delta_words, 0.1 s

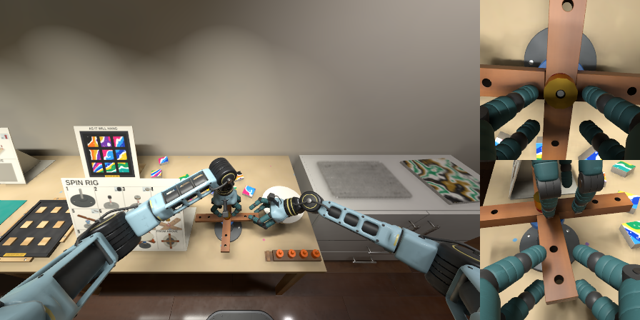R 57 585 312, -81 57 12, 14 0 99, 22, tips 19 -19 131, 19 19 131, -19 20 131, -19 -20 131. L -52 576 327, 0 100 0, -100 0 -8, 38, tips 18 27 131, 19 -27 131, -19 -27 131, -19 27 131. Base. Head 0 43. Camera 697, 0 68 73, 100 0 0

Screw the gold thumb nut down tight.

R right 0 tipaway 0 open 1t500500500i500500500m500463479r500537479 L right 0 tipaway 0 close 10t500495500i500505500m500505500r500496500 B500500500
